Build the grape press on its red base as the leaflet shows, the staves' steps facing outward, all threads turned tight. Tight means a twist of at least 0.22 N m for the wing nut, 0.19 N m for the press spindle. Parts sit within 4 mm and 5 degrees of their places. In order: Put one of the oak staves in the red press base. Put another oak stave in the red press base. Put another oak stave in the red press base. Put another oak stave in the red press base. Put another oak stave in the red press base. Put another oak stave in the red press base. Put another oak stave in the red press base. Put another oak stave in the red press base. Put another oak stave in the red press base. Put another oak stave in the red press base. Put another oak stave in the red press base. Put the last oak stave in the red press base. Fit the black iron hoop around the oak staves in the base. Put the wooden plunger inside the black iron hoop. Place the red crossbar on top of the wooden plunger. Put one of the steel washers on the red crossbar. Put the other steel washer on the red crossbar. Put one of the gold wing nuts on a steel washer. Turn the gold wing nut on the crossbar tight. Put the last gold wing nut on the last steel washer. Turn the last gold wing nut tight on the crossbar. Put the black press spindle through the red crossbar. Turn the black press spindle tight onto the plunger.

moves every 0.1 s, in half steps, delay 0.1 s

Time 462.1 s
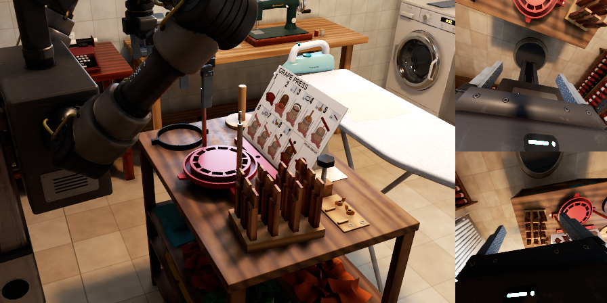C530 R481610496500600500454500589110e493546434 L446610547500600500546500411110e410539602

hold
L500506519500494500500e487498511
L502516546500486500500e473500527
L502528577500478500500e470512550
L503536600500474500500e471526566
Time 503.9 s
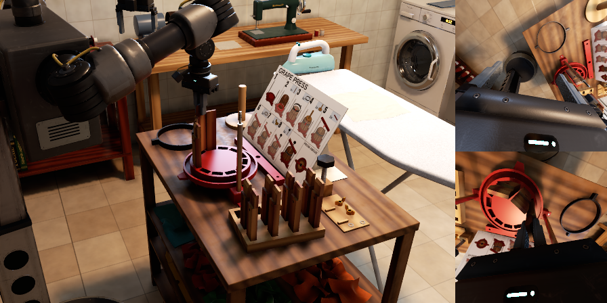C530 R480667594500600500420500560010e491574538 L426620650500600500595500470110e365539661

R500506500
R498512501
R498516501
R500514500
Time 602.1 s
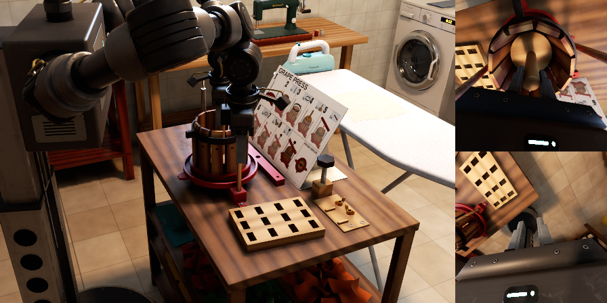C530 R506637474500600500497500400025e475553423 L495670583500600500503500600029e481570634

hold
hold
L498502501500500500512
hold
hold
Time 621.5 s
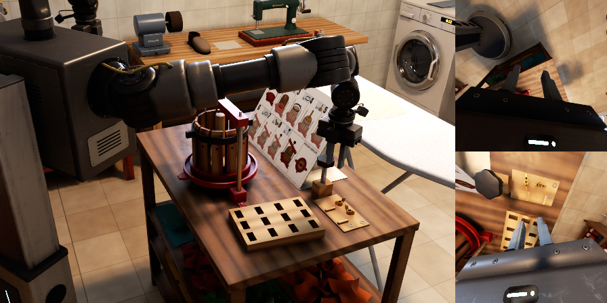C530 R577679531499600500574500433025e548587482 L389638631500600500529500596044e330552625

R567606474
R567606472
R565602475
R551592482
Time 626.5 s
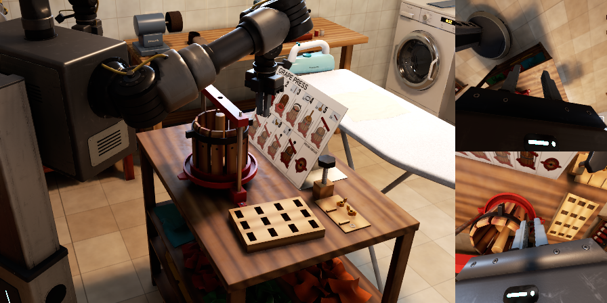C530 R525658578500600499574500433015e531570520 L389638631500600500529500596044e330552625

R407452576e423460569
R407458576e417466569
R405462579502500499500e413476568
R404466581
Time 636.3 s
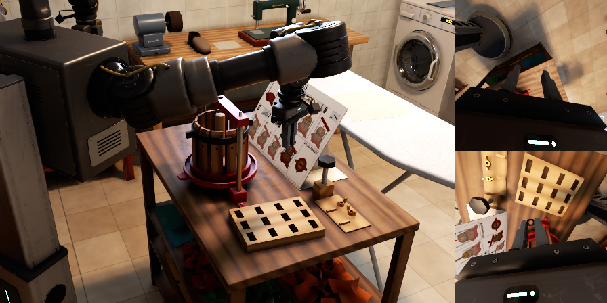C530 R540662536501600500433501425015e546574479 L389638631500600500529500596044e330552625

R403424537e465424547
R403430544e459428557
R406440549e459440561
R426470545
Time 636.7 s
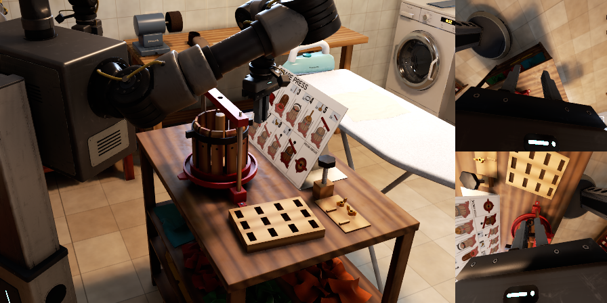C530 R521646544501600500433500426015e539559489 L389638631500600500529500596044e330552625

R452498532
R476508518
hold
hold
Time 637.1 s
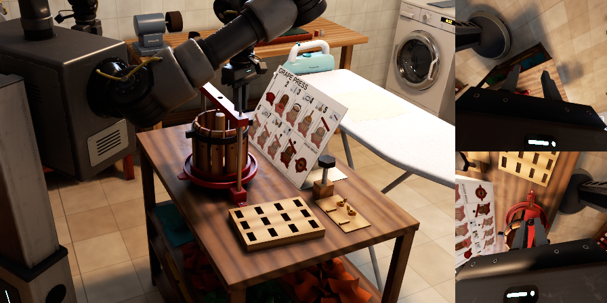C530 R509643551501600499433500426014e535555498 L389638631500600500529500596044e330552625

hold
hold
R498500501
hold
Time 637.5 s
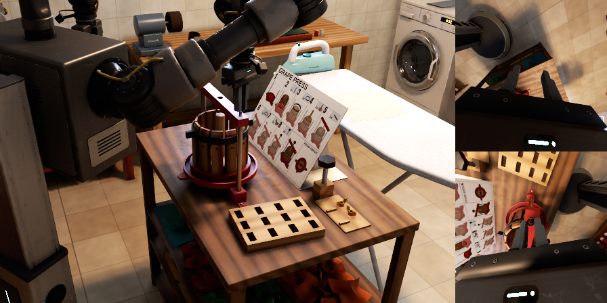C530 R509643551500600499433499426014e535555498 L389638631500600500529500596044e330552625

R496502501
R495502504
hold
hold
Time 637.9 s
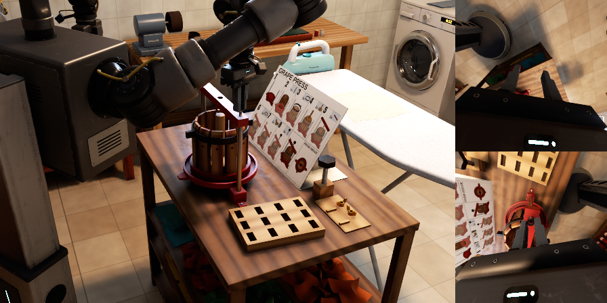C530 R509643551500600499433499425014e534556499 L389638631500600500529500596044e330552625

hold
hold
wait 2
R499500498
hold
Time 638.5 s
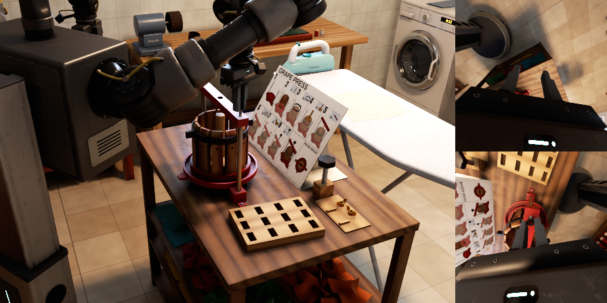C530 R509643551500600499433499425014e534556499 L389638631500600500529500596044e330552625

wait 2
R501502497
R501506497
R501510497
R500510500
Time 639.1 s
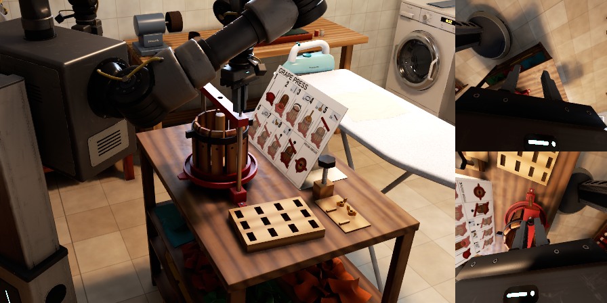C530 R509644551500600499433499425014e535556499 L389638631500600500529500596044e330552625

R500506500
R500504500500500500497
hold
hold
hold
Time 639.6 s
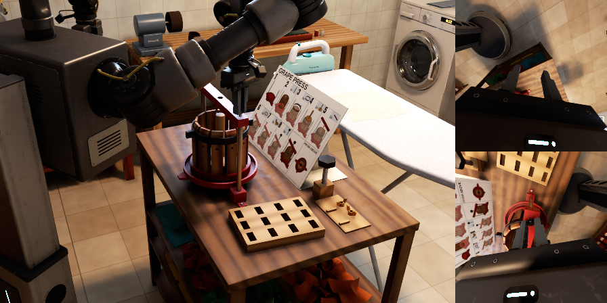C530 R509645551500600499433499425014e535557499 L389638631500600500529500596044e330552625

hold
R500508500
R500516500
R499514498
R499506498500500500508
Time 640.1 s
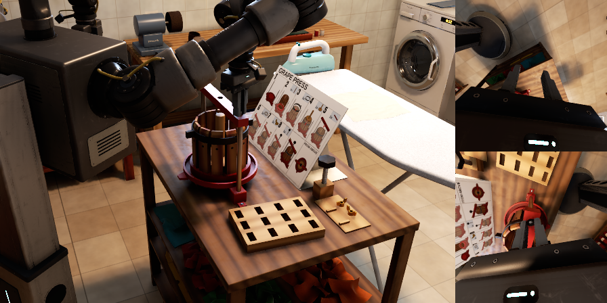C530 R509647551500600499433499425014e535558500 L389638631500600500529500596044e330552625

hold
hold
hold
R504496499
R517480488500502500500
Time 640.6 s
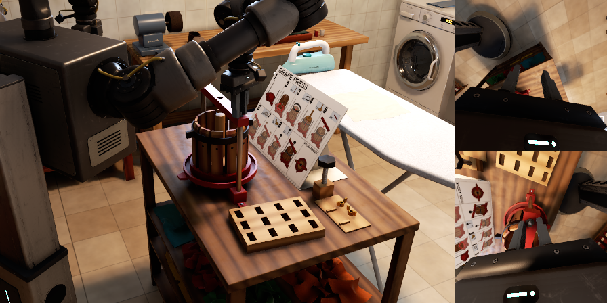C530 R509648551500600499433500426022e536558500 L389638631500600500529500596044e330552625

R535468472500504500500
R561482449500508500500e519498427
R586508435500512500500e529520413
R599542441500514500500e533542426
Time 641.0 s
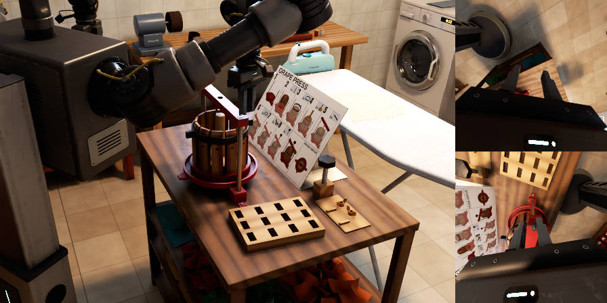C530 R515644546500600500431500427022e538557491 L389638631500600500529500596044e330552625

R601566461500514500503e530554450
R596582480500514500500e525556473
R594586491499512498500
R592590494499512498500
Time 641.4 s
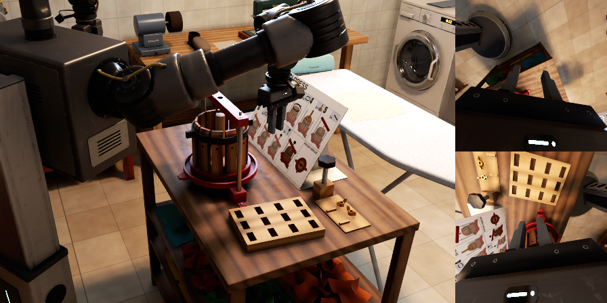C530 R535655537499600500425499434025e544567480 L389638631500600500529500596044e330552625

R592590492501512497500
R592590492501514497500e516564503
R594588493501514497500e514572510
R592590494499512498500e511576515
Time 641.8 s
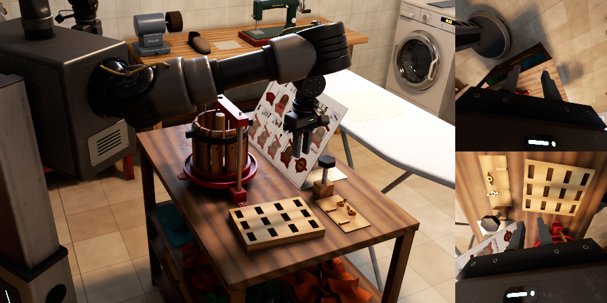C530 R554673535499600500419499441025e547579480 L389638631500600500529500596044e330552625

R592590494499512498500e507574527
R593590495501512497500e502576533
R593590495501514497500
R592590494501514497500
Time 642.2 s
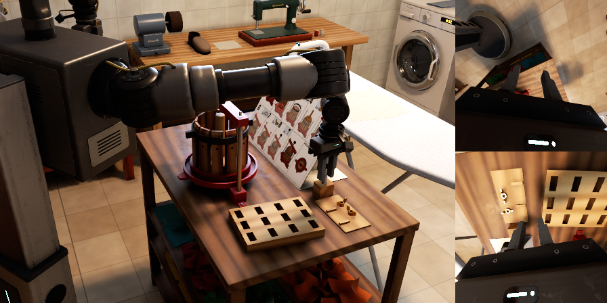C530 R573691533499600499414499449025e549594485 L389638631500600500529500596044e330552625

R589588495501512497500
R569582499501508497500
R542568501501506497500e473584565
R520542502e479558540
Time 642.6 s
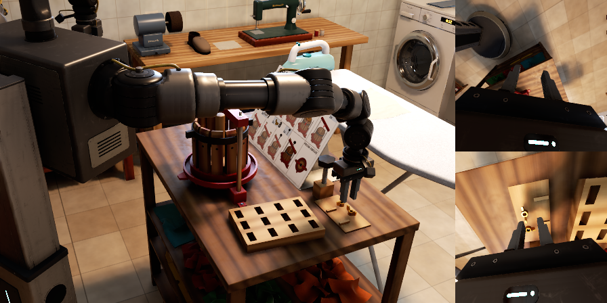C530 R590708532499600499410499456025e546610498 L389638631500600500529500596044e330553625

Re491526518
hold
R499500503
hold
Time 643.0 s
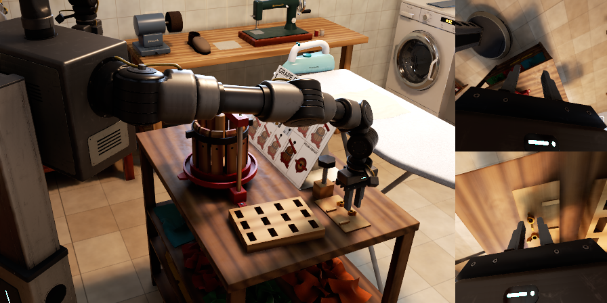C530 R592714532500600500409500458025e543617503 L389638631500600500529500596044e330552625

hold
hold
R499500503
R499500503
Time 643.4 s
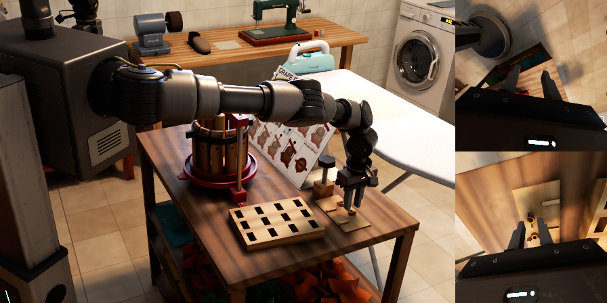C530 R592714532500600500409500458025e543617503 L389638631500600500529500596044e330552625

hold
hold
R500512500
R500522500
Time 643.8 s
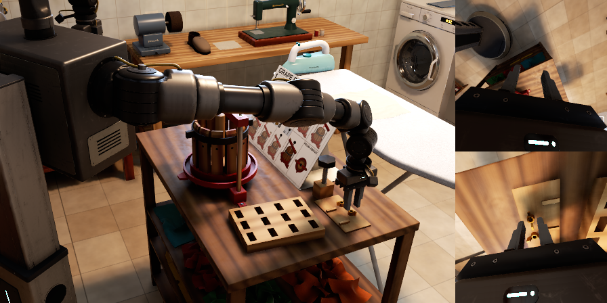C530 R592714532500600500409500458025e542617504 L389638631500600500529500596044e330552625

R500526500
R500522500
R500514500e496512506
R500506500500500500475e499504503
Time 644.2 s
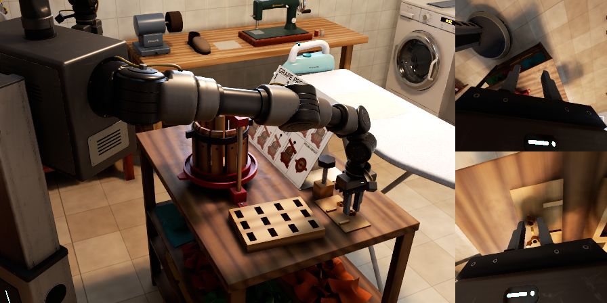C530 R592718532500600500409500458025e540622506 L389638631500600500529500596044e330552625

Re501500502
R500498500
hold
hold
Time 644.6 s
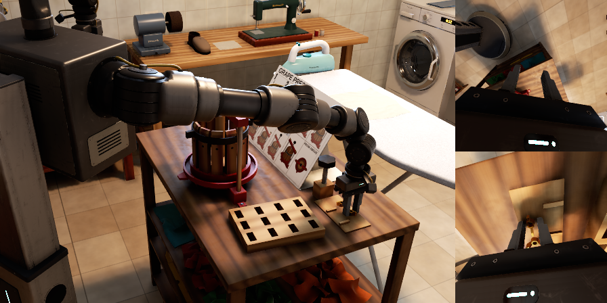C530 R592719532500600500409500458025e540622507 L389638631500600500529500596044e330552625

hold
hold
hold
R500494500
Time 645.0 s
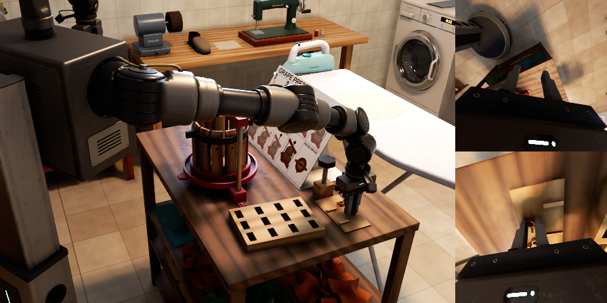C530 R592719532500600500409500458015e540622507 L389638631500600500529500596044e330552625

R500470500
R499440498
R494418500
R482408502
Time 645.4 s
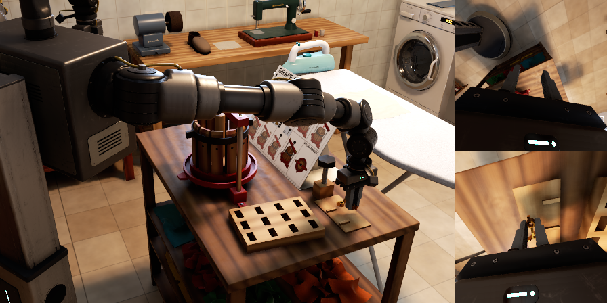C530 R592711532501600500409500458015e543617503 L389638631500600500529500596044e330552625

R459406509
R438404516
R421404521e510428446
R411408522
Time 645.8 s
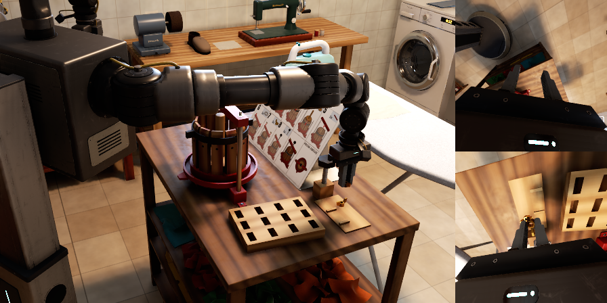C530 R583692535501600500409501458015e548601491 L389638631500600500529500596044e330552625

R404414522e501438470
R400418522e496430480
R397424520e493432490
R393426520e489434499
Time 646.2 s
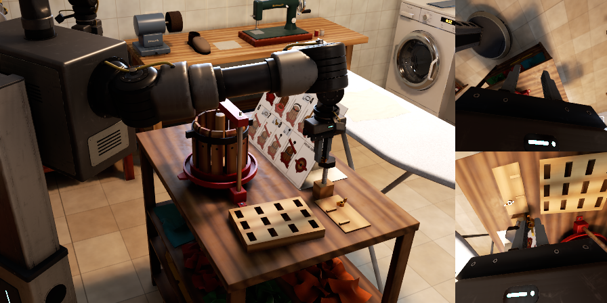C530 R565675539501600500410501457015e548588484 L389638631500600500529500596044e330552625

R391428520e487438506
R392430518e481434514
R392430518e477430520
R393428520e474434525
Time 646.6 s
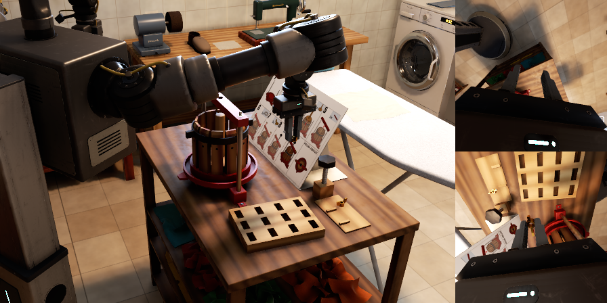C530 R543660543501600500410501457015e546575484 L389638631500600500529500596044e330552625

R391428520e469428529
R393430520e465430534
R397436520e465438536
R406446522e468452538
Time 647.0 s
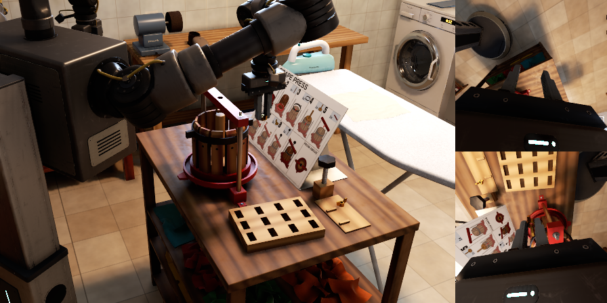C530 R522646547501600500410501457015e540561490 L389638631500600500529500596044e330552625

R431474522
R458502520
R481512512
R494506506
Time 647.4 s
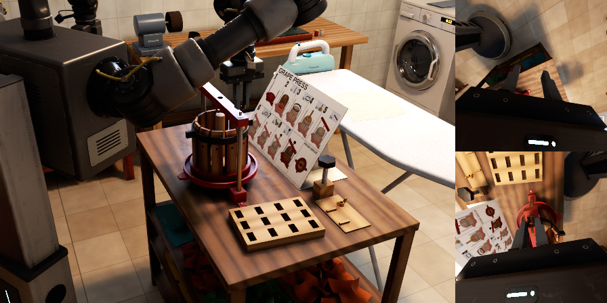C530 R510642551501600499410500457015e535555497 L389638631500600500529500596044e330552625

hold
hold
hold
hold
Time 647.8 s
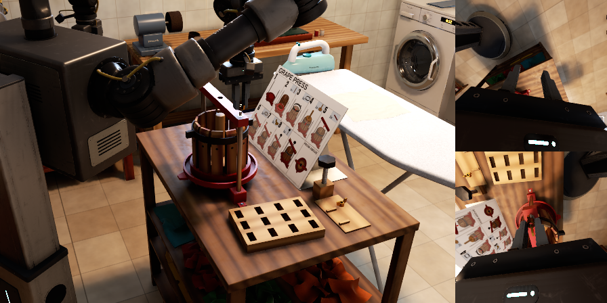C530 R509642551500600500409500457015e534555498 L389638631500600500529500596044e330552625

R499508498
R501514496
R501518496
R499516498
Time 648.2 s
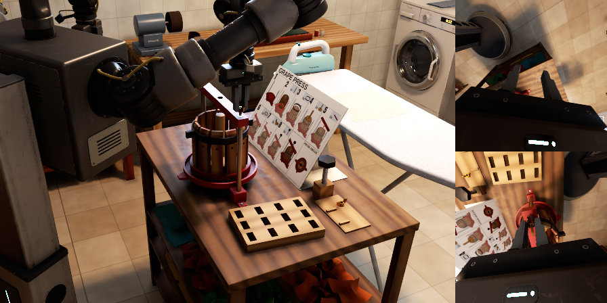C530 R509644551500600500409500457015e535556498 L389638631500600500529500596044e330552625

hold
R499504498
hold
hold
R499502498500500500510
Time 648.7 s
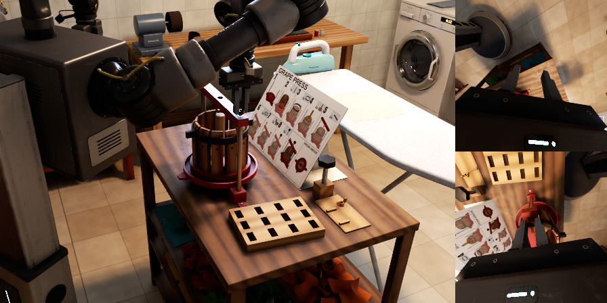C530 R509645551500600500409500457015e536557499 L389638631500600500529500596044e330552625

R499502498500500500507
hold
hold
R500488500
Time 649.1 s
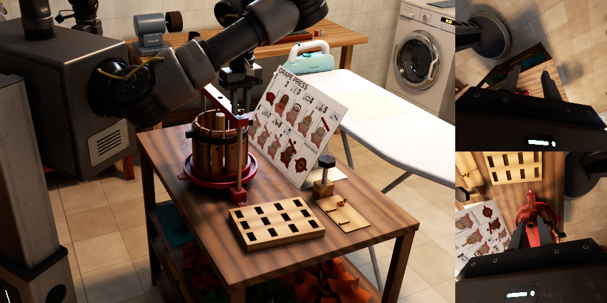C530 R509646551500600500409500458022e536557499 L389638631500600500529500596044e330552625

R500468500
R492462496
R478478490
R473494488500500500484
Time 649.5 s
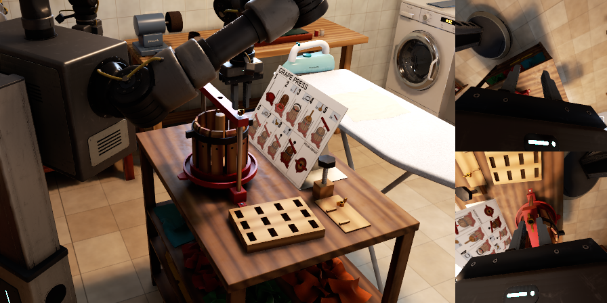C530 R509641550500600500409500458022e535555497 L389638631500600500529500596044e330552625

R476502491
R484508497
R492514502
R497514511500494500500e496502514
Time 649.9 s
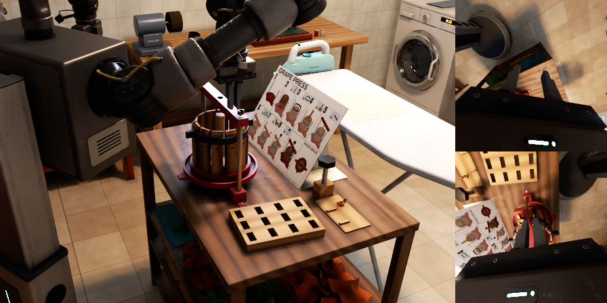C530 R504641549500600500409500458003e534554498 L389638631500600500529500596044e330552625

R498510528500484500500e491498524
R508504537500476500500
R520500538500474500500
R535500524500474500500
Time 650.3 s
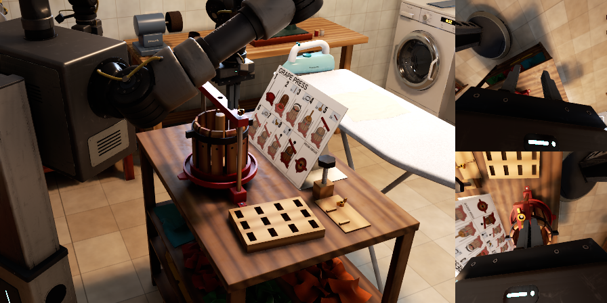C530 R504643553500600500414500449002e533554502 L389638631500600500529500596044e330552625

R546500513500474500500
R546502494500474500500
R539500477500472500500
R528500462500472500500
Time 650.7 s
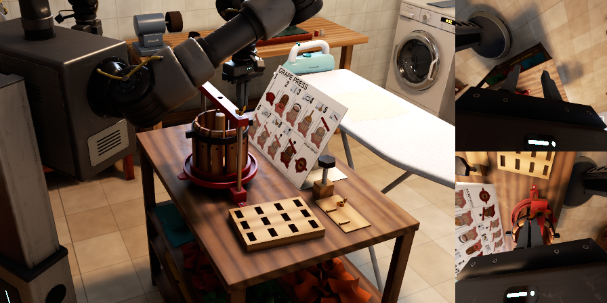C530 R512643556500600499425499434003e534556501 L389638631500600500529500596044e330552625

R513500454500474500500
R496500453500474500500
R478500459500474500500e502490472
R465500469499472498500
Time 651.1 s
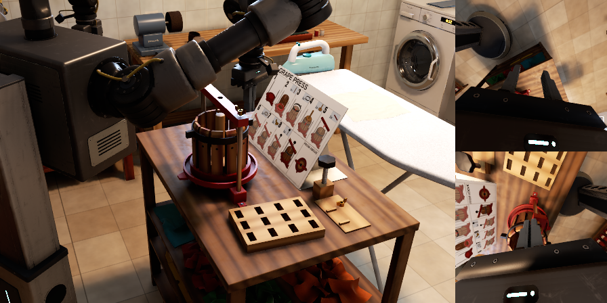C530 R515643548499600500439500421002e537556493 L389638631500600500529500596044e330552625

R453500486500472500500
R454498506500474500500
R457500524498474501500
R470500537498472501500
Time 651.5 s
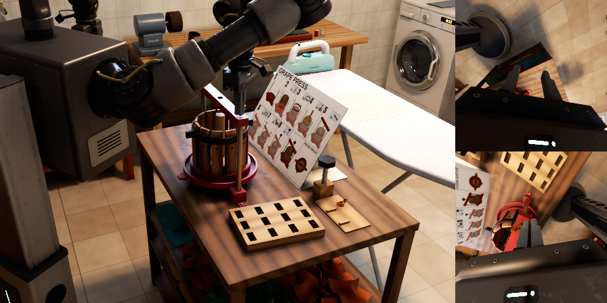C530 R507643545500600500455500411003e535554494 L389638631500600500529500596044e330552625

R485500545500472500500
R502498546501472502500
R520498542501474502500
R537500530500474500500
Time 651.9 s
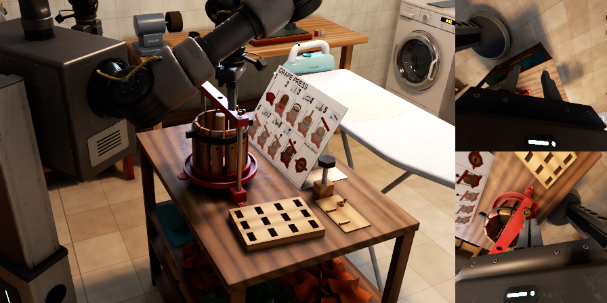C530 R504643553500600499473499404002e532554502 L389638631500600500529500596044e330552625

R544502513502474499500
R544502494502474499500
R541500478502474499500e511498467
R533500464500472500500
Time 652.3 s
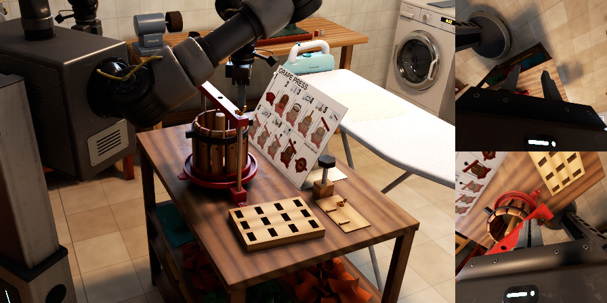C530 R511643556500600500491500400003e533555502 L389638631500600500529500596044e330552625

R517500455500472500500
R499500452499474498500
R482500455499474498500
R467500469500474500500
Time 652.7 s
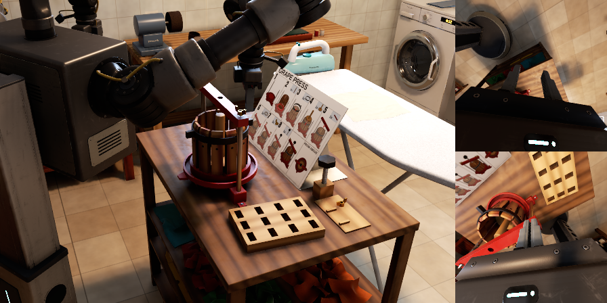C530 R515643549500600500510500401003e536555493 L389638631500600500529500596044e330552625

R455500485500474500500 L500500500
R453500504498472501500 L498500501
R456500520498472501500
R467500534498474501500
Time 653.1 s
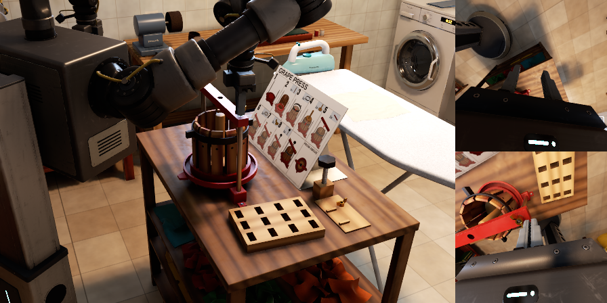C530 R508643545500600500529500404003e535553494 L389638631500600500529500596044e330552625

R480500544501474502500e482492542
R499500549501472502500
R520500542500472500500
R533500529502474499500
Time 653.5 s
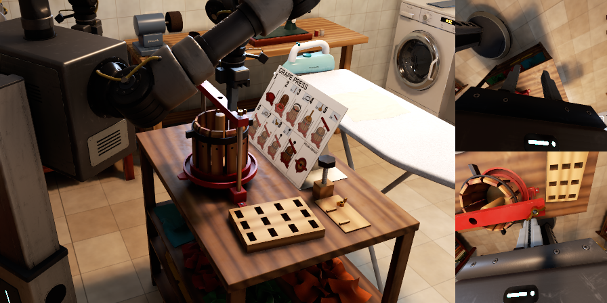C530 R504644552500600499546499411003e531552502 L389638631500600500529500596044e330552625

R542500514502474499500
R539500502502480499500
R525500498500488500500
hold
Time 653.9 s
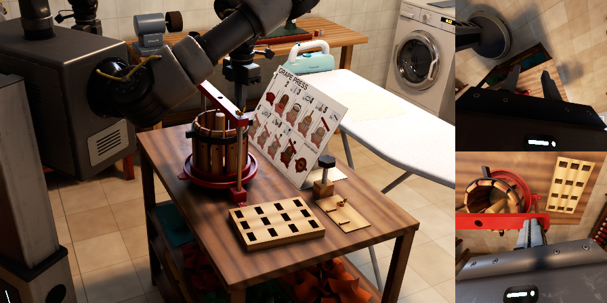C530 R510644556500600500561500421003e532553502 L389638631500600500529500596044e330552625

hold
L500500500
L502500499
hold
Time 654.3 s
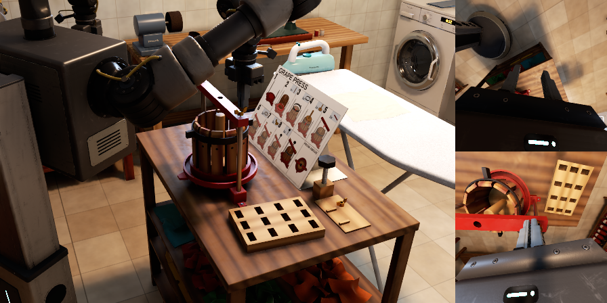C530 R511644556500600499563500422003e532553502 L389638631500600500529500596044e330552625

R501500497
R499498498
hold
hold
R515500487500490500500
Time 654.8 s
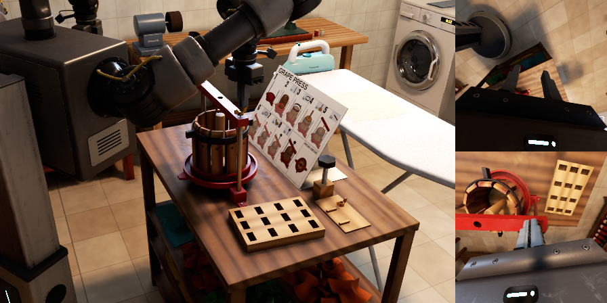C530 R511644556500600500563500422003e532553502 L389638631500600500529500596044e330552625

R528500474500480500500
R528500462500474500500
R513500456500472500500
R494500456500472500500
